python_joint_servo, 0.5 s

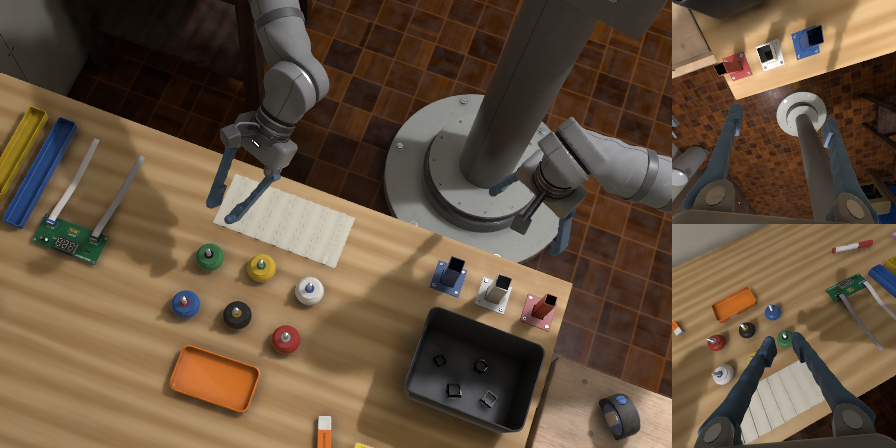R joints 89 44 -98 93 66 -71 -89, 739 -267 140, 70 -9 -71, -13 -99 0, 25. L joints 83 41 -78 113 131 -123 100, 472 158 150, 0 0 -100, -24 -97 0, 124. Camera 1110 132 1492, -31 -16 -94, -55 83 4
right.servo_j([1.550, 0.765, -1.707, 1.620, 1.147, -1.241, -1.553])
right.gripper.move(0.025)
left.servo_j([1.449, 0.715, -1.354, 1.965, 2.283, -2.148, 1.745])
left.gripper.move(0.124)

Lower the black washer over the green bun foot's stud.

right.servo_j([1.554, 0.856, -1.713, 1.825, 1.134, -1.343, -1.428])
left.servo_j([1.449, 0.715, -1.355, 1.965, 2.283, -2.149, 1.746])
